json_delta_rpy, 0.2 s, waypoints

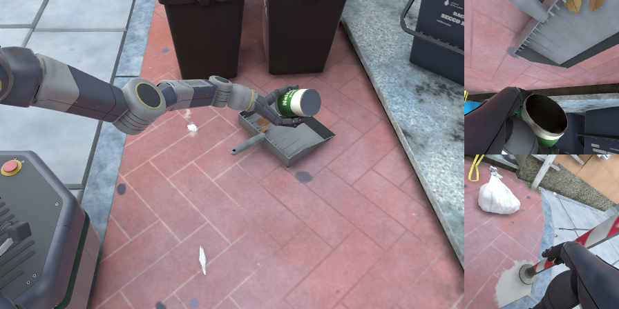R 359 40 310, 0 0 -100, 100 0 0, 96, tips 15 -12 123, 21 106 124, 4 106 125, -13 107 122, -28 104 102. L 237 868 209, 39 91 15, -52 9 85, 58, tips 16 -9 124, 21 -81 125, 4 -83 125, -12 -85 122, -27 -88 109. Camera 716 152 1040, -45 43 -79, 70 71 -1

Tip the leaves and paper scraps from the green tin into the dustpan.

{"right": {"position": {"x": -0.2, "y": 0.0, "z": -0.8}, "rotation": {"roll": 0.1, "pitch": -0.1, "yaw": 0.0}}, "left": {"position": {"x": -1.7, "y": -0.5, "z": 3.2}, "rotation": {"roll": 0.3, "pitch": -2.4, "yaw": 0.4}, "grip": 0.46, "thumb": {"thumb_x": -0.5, "thumb_y": -10.4, "thumb_z": 0.0}, "index": {"index_x": -0.1, "index_y": 3.7, "index_z": 0.8}, "middle": {"middle_x": 0.0, "middle_y": 2.1, "middle_z": -0.4}, "ring": {"ring_x": -0.4, "ring_y": 2.8, "ring_z": -0.1}, "little": {"little_x": 0.2, "little_y": 0.9, "little_z": 0.1}}}
